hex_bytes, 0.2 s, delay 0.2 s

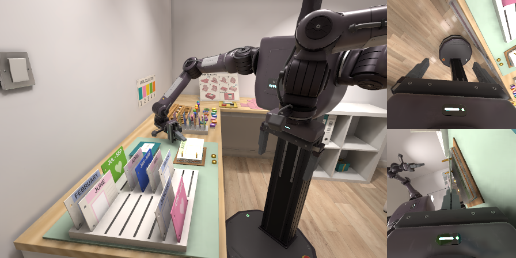R -38 404 884, 62 18 -76, 1 97 24, 1. L 227 243 423, 6 98 17, -61 -10 78, 110. Base. Camera 465, 1 36 93, 100 -3 0

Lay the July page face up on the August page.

800800800800800800AB7800800800800800800000800800800
